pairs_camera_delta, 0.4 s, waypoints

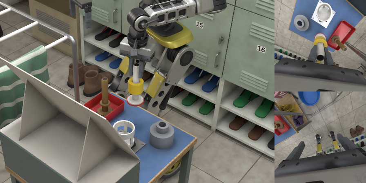R -229 -293 1848, -4 79 61, -58 -51 63, 110. L -3 -64 1584, -4 79 61, -93 -26 27, 23. Camera 1147, 4 -79 -61

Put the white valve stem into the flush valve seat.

R: position x=+0 y=+0 z=+0 | L: position x=-39 y=+69 z=-88 rotation rx=-0.2 ry=+0.0 rz=+0.0 grip=-23
